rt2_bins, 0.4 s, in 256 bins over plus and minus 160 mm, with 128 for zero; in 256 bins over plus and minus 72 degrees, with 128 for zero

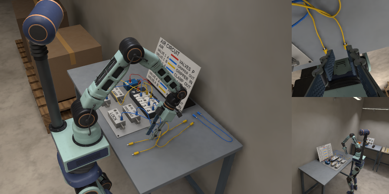R 345 -69 96, -53 4 -85, -6 -100 -1, 30. Base. Camera -199 -984 1161, 39 69 -61, 88 -48 1

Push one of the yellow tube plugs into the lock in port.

0 120 123 112 128 128 129 200 128 128 128
